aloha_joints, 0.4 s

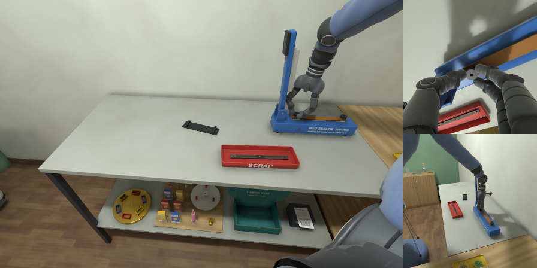R joints -21 136 -21 102 -32 33 -88, 605 -745 101, 3 5 -100, -87 -49 -5, 15, tips 0 -18 176, 15 20 177, -15 19 178. Torso joints 566. Camera 131 -44 591, 69 -32 -65, -42 -91 0
[-0.374, 2.366, -0.358, 1.773, -0.551, 0.584, -1.544, 0.10, 0.000, -0.018, 0.176, 0.015, 0.020, 0.177, -0.015, 0.019, 0.178, 0.566]

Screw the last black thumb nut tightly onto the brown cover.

[-0.333, 2.271, -0.275, 1.760, -0.719, 0.543, -0.885, 0.00, 0.000, -0.009, 0.173, 0.015, 0.013, 0.175, -0.015, 0.013, 0.176, 0.567]
